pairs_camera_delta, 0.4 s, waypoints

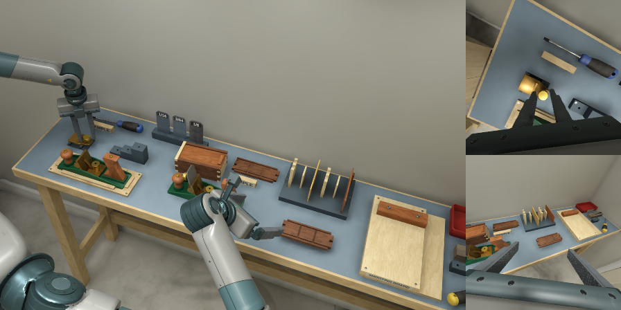R 68 154 1194, 52 12 84, 67 55 -49, 128. L -517 -67 1639, -4 70 72, 96 -17 22, 35. Base. Camera 1200, 4 -69 -72

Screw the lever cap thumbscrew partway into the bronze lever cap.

R: position x=+0 y=+0 z=+0 rotation rx=+0.0 ry=+0.0 rz=+0.0 | L: position x=+0 y=+1 z=+0 rotation rx=+1.0 ry=-18.2 rz=-18.7 grip=-32 | base forward=+0 left=+0 turn_left=+0.0
